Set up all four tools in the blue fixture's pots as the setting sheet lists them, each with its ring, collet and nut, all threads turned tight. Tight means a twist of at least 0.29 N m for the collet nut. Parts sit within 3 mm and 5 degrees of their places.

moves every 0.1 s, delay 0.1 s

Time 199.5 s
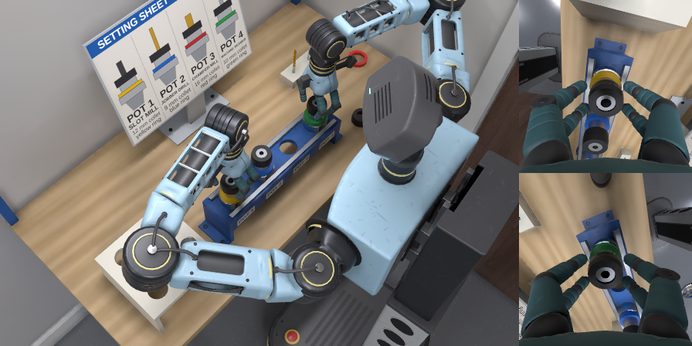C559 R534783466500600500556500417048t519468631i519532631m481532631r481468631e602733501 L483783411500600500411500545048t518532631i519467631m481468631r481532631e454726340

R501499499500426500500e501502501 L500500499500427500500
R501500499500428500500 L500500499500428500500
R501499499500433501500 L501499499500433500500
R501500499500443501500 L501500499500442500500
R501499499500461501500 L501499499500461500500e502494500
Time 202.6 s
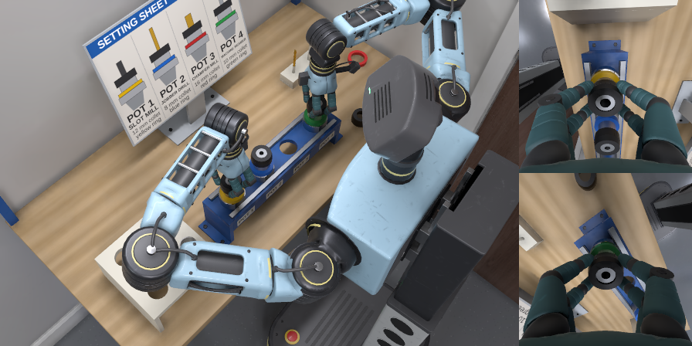C559 R534783467500600500516500401031t519477630i519524631m481524631r481477631e602733501 L483783411500600500438500578028t519522631i519477631m481476631r481524631e454727341

R500499499500574500500 L501499498500574500500
R500499499500574500500e498495499 L501499498500574500500
R500499499500574500500 L501499498500574500500
R500499499500574500500 L501499498500574500500
R500499499500574500500 L501499498500574500500e499505500
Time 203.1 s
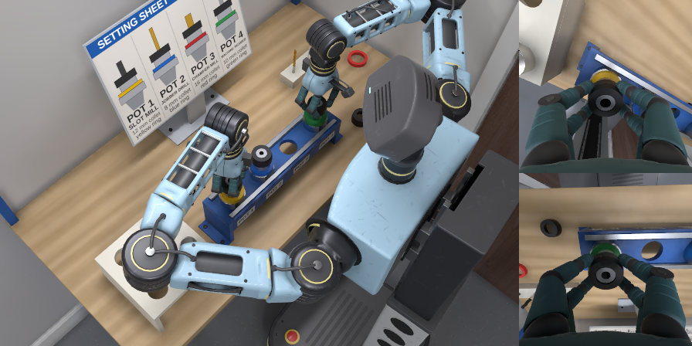C559 R534783467500600500424500435031t519477630i519524631m481524631r481477631e603732501 L483783411500600500534500594029t519522631i519477631m481477631r481524631e453730341

R500499499500574500500e498496499 L501499498500573500500
R500499499500574500500 L501499498500573500500
R500499499500574500500 L501499498500574500500
R500499499500573500500e499495499 L501499498500574500500
R500499499500573500500 L501499498500574500500
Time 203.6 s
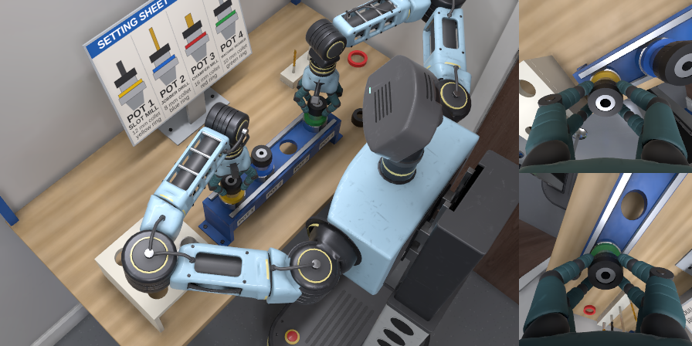C559 R534783466500600500405500532031t519477630i519524631m481523631r481477631e602731500 L483783412500600500598500520029t519522631i519477631m481477631r481524631e453732341

R500499499500574500500 L501499498500573500500
R500499499500574500500 L500499498500573500500e500503501
R500499499500574500500 L500499498500574500500
R500499499500574500500 L500499498500574500500
R500499499500574500500e501495499 L500499498499574500500
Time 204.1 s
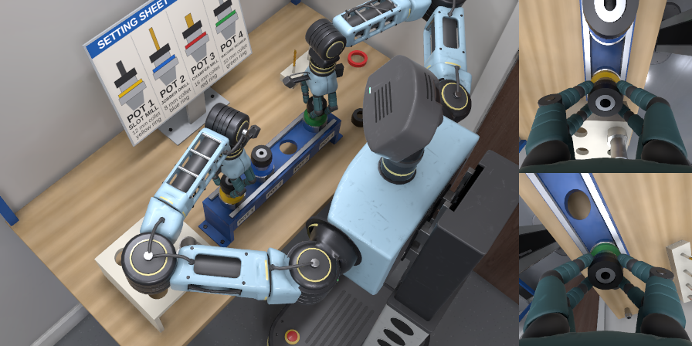C559 R534783466500600500478501597031t519477630i519524631m481523631r481477631e603730500 L483783412500600500568500427029t519522631i519477631m481476631r481523630e453734342

R500499499500573500500 L500499498499572500500i501514495m501516495r501485495
R500499499501567500500 L500499498500567500500i501515495m501516495r501485495
R500499499501558500500 L500499498500558500500i501515495m501516495r501485495
R500499499500539500500 L500499498500539500500i501515495m501516495r501485495e500501500
R500499499500521500500 L500499499500521500500i501515495m501516495r501485496
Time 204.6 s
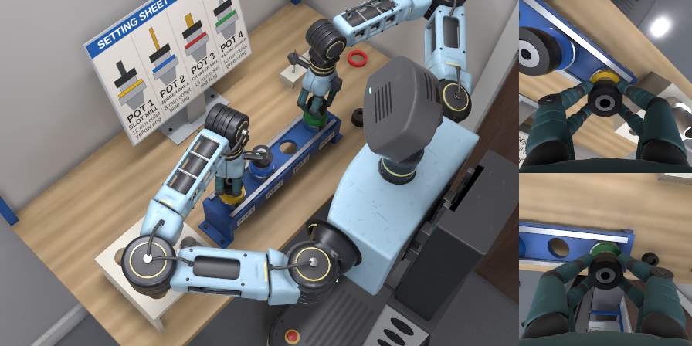C559 R534783466500600500565500576030t519477630i519524631m481523631r481477631e603728500 L483783411500600500482500402029t519521631i519477631m481476631r481523630e453737342

Li501515495m501516495r501485496
Li501515495m501516495r501485496
Li502515495m502516495r502485495
Li502515495m502516495r502485495
Rt500505499i500492499m500491498r500509498 Lt499495499i501507498m501508498r501492498
Rt500499500i500499500m500499500r500499500 L500498499t500499500i500499500m500499500r500500501
R500499499500491500500t500498500i500502500m500502500r500498500 L500492498t500502500i500498500m500498500r500502500
R500499499500476500500t500496500i500504500m500504500r500496500 L501482499500499500500t500504500i500496500m500496500r500504500
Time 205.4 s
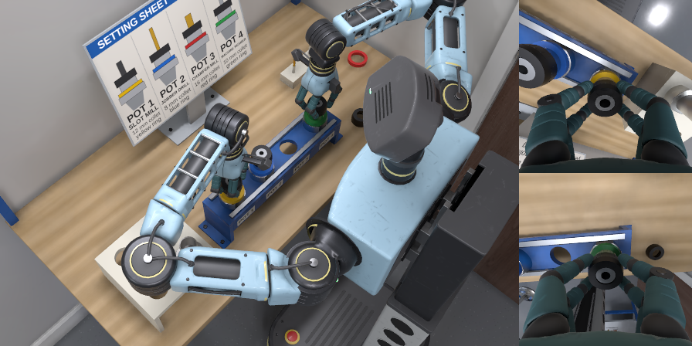C559 R534783466500600500573500568032t519476631i519525631m481524632r481476631e603728500 L483783411500600500471500404030t519522631i519476631m481475631r481524631e453737342

R500499499500458500500t500493500i500507500m500508500r500492500e500501501 L498472495500495500500t500509500i500493500m500493500r500508500
R501500499500443501500i500507499m500508499 L494467487500488500500t499509500i500493500r500507500
R501500499500434501500i500504500m500505499r500495500 L488469477500481500500t499506500i500496500m500496500
R501500499500429500500m500501499e498501500 L483476468500477500500m500499500r500502500
R500499499500427500500r500499500 L479485461500475500500
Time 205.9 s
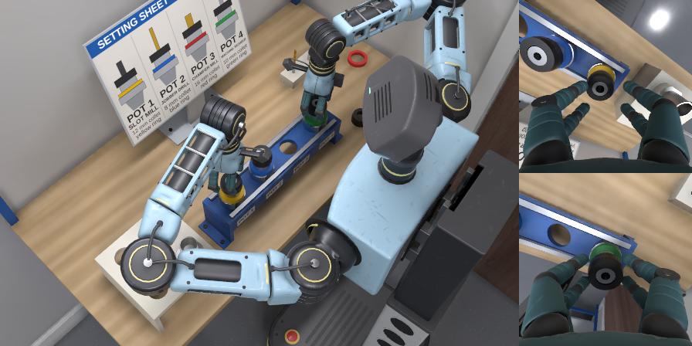C559 R534783466500600499526501597047t519469631i519532631m481533631r481468631e603729500 L481774408500600500481500402047t519532631i519468631m481468631r481531631e453733338

R500499499500426500500t499499500m500499500r500500499 L476493457499474500500
R500499499500426500500r500501500 L475499455499474500500
R501500499500426500500e499502501 L475502455499474500500
R501500500500427500500 L475505455499474500500
R501500499500427500500 L476506455499474500500
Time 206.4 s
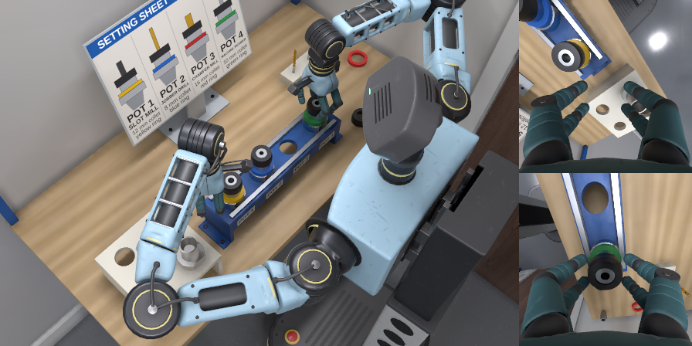C559 R534783466500600500431501572048t518468631i519532631m481532631r481468631e602730500 L472770392500600501516501401048t518532631i519468631m481468631r481532631e456734319

R501500499500427500500 L477508457499475500500
R501499499500426500500e498501500 L479510461499477500500
R501499500500426500500r500499500 L484511470499481500500
R501499500500426500500 L489511479499486501500
R501500500500426500500 L495508488499491501500
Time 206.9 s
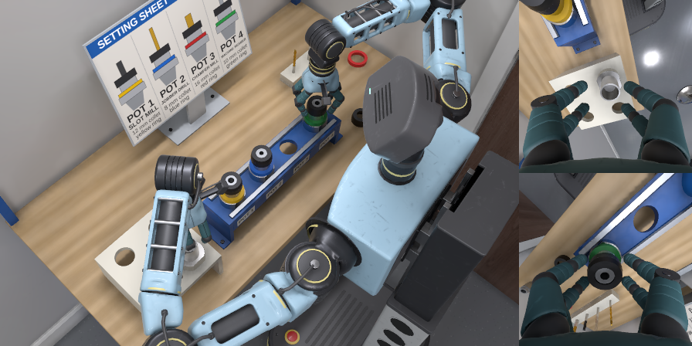C559 R534783466500600500402500479048t518468631i519532631m481532631r481468631e602731501 L463774376500600501547500412048t518532631i519468631m481468631r481532631e464738302

R501500500500426500500e498502500 L498505495
R501500500500426500500
R501500500500427500500
R501500499500427500500
R501500500500427500500e499500500
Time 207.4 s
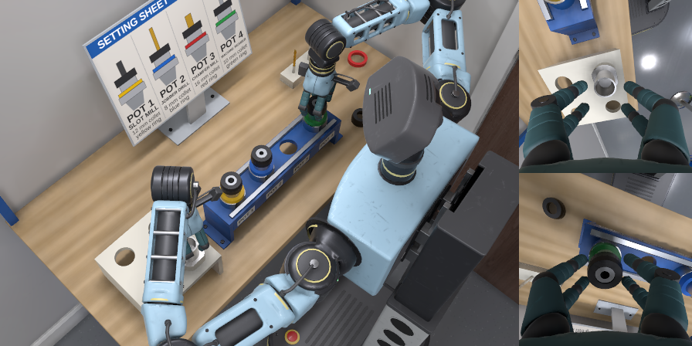C559 R534783466500600500468500405048t518468631i519532631m481532631r481468631e602733501 L461776373500600500554500416048t518532631i519468631m481468631r481532631e466739299

R501499500500426501500
R501499500500426501500
R501499499500426501500
R501500499501426500500
R501500500501426500500e498501500
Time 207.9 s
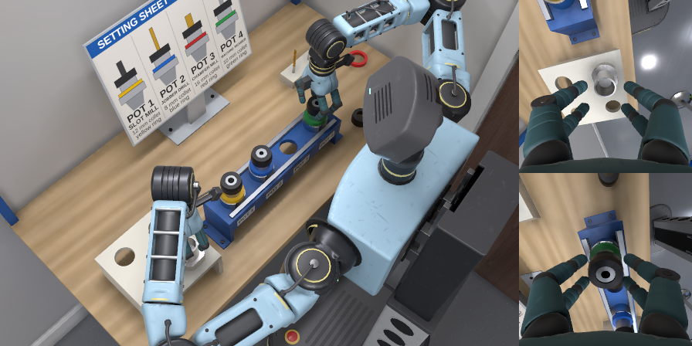C559 R534783466500600500564500423048t518468631i519532631m481532631r481468631e602734501 L461776373500600500554500416048t518532631i519468631m481468631r481532631e466738299

R501500500500426500500
R501500500500430500500 L501499499
R501500499500437500500
R501500500500452501500
R501499499500470501500
